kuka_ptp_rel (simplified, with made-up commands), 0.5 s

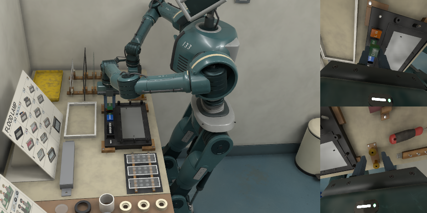R joints 81 73 -115 129 65 -66 62, 303 -292 85, 1 0 -100, -1 -100 0, 44. L joints 78 -9 -103 68 -97 76 -11, 419 -114 89, 0 2 -100, -100 0 0, 25. Torso joints 451. Base. Camera 428 1299 1124, -14 -79 -59, -99 13 7

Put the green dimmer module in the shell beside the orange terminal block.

R: PTP_REL {A1 -0.02, A2 0.06, A3 -0.02, A4 -0.01, A5 -0.01, A6 0.06, A7 -0.06}
L: PTP_REL {A1 -2.01, A2 -0.83, A3 -1.26, A4 -2.31, A5 -1.00, A6 -1.67, A7 -0.81}
L: GRIP(13.1)
